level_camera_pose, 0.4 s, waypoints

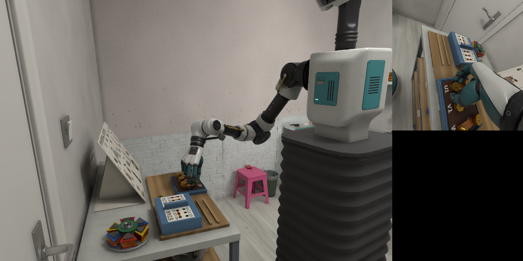R -13 431 951, 0 100 1, -39 0 -92, 34, tips 15 22 124, 24 71 125, 6 72 125, -10 40 66, -22 39 59. Base. Camera 493, -1 23 97, 100 3 0
R497608488500600501461500408034t500500500i500500500m500500500r500500500l500500500 B500500500

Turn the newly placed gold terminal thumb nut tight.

R496608488500600500548500412028t500505500i500498501m500497500r501500500
